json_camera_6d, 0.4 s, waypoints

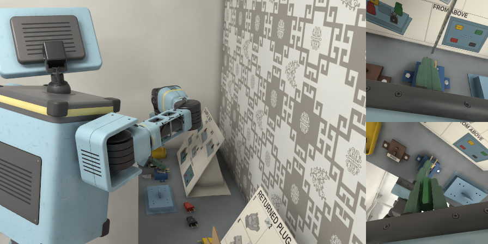R -94 80 1578, 0 94 35, 79 22 -58, 18. L -93 206 1624, 84 46 27, 11 35 -93, 0. Base. Camera 812, 1 -94 -35
{"right": {"position": [-0.094, 0.080, 1.578], "rotation": [0.616, -0.271, 0.739, 0.787, 0.217, -0.577], "gripper": 0.018}, "left": {"position": [-0.093, 0.206, 1.624], "rotation": [0.523, -0.817, -0.242, 0.114, 0.348, -0.931], "gripper": 0.000}, "base": [0.000, 0.000, 0.000]}

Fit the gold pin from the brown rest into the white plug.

{"right": {"position": [-0.094, 0.080, 1.578], "rotation": [0.617, -0.270, 0.739, 0.787, 0.219, -0.577], "gripper": 0.000}, "left": {"position": [-0.092, 0.218, 1.628], "rotation": [0.527, -0.814, -0.245, 0.114, 0.353, -0.929], "gripper": 0.000}, "base": [0.000, 0.000, 0.000]}
